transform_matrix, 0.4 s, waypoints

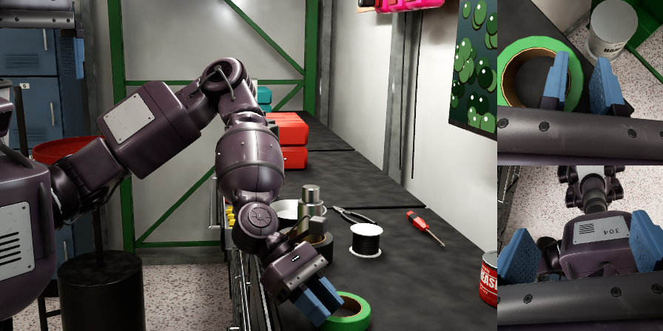R 388 28 412, 0 0 -100, 0 -100 0, 94. L 601 360 39, 81 9 -58, -1 -99 -16, 25. Camera 1014 -235 451, -68 69 -24, 72 70 0
right matrix: 1.000 0.001 0.000 0.388 0.001 -1.000 0.001 0.028 0.000 -0.001 -1.000 0.412; gripper: 0.094
left matrix: 0.590 -0.010 0.808 0.601 -0.134 -0.987 0.085 0.360 0.796 -0.159 -0.583 0.039; gripper: 0.025

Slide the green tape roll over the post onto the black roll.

left matrix: 0.589 -0.012 0.808 0.601 -0.135 -0.987 0.084 0.359 0.797 -0.159 -0.583 0.039; gripper: 0.019
